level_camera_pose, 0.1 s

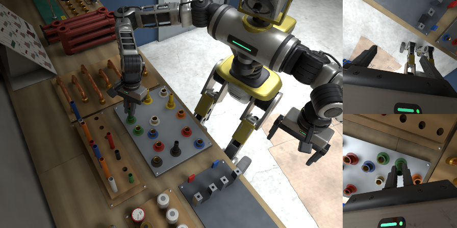R -128 800 599, -10 98 -19, -88 0 47, 14. L 357 639 361, 0 100 0, -75 0 66, 110. Base. Camera 1682, 3 81 59, 100 -4 0
R468700400490598481412500547014 L589660340500600500425500566110 B500500500

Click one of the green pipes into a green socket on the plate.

R468704400490598481412500547000
